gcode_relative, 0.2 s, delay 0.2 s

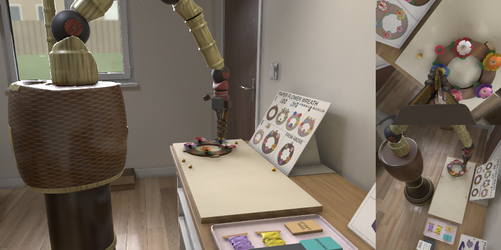R 657 56 75, 1 0 -100, -87 -50 -1, 0. Base. Camera -34 -1180 445, 38 90 -22, 92 -39 -2

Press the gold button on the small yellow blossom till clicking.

G91 G1 X2.9 Y-0.1 Z9.3 A0.0 B0.0 C0.0 S0.3
